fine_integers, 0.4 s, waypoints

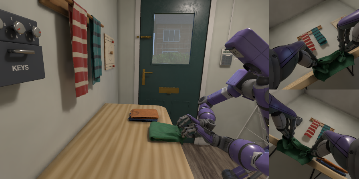R 512 -72 29, 89 21 -41, 40 7 91, 0, tips 13 41 124, 22 49 125, 4 52 127, -12 47 122. L 522 48 38, 88 -22 -42, -41 8 -91, 0, tips 12 -41 125, 21 -52 126, 4 -50 125, -13 -47 121. Base. Camera 760 788 449, 5 -98 -21, -100 -6 2
51150,-7158,2903,13748,17012,11221,0,1346,4118,12431,2159,4944,12539,406,5188,12723,-1226,4676,12182,52188,4818,3845,-13840,17206,-11188,0,1233,-4088,12462,2108,-5177,12608,431,-5000,12526,-1273,-4713,12111,0,0,0

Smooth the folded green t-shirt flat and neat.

51155,-7147,2923,13748,17013,11221,51,1867,7059,10938,1878,3082,11671,486,3972,12014,-1251,4752,12173,52033,5627,3407,-13938,16868,-11123,0,1858,-7254,10887,1906,-3028,11592,470,-4231,12111,-1274,-4709,12112,-9,1,-1
